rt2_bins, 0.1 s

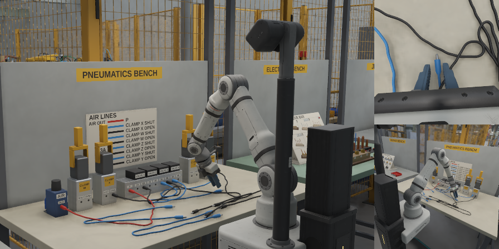R 549 -185 42, -7 -49 -87, -99 13 1, 24. Base. Camera -955 1321 633, 74 -65 -15, -66 -75 0

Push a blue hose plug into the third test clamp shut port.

0 128 128 122 128 128 128 199 128 128 128
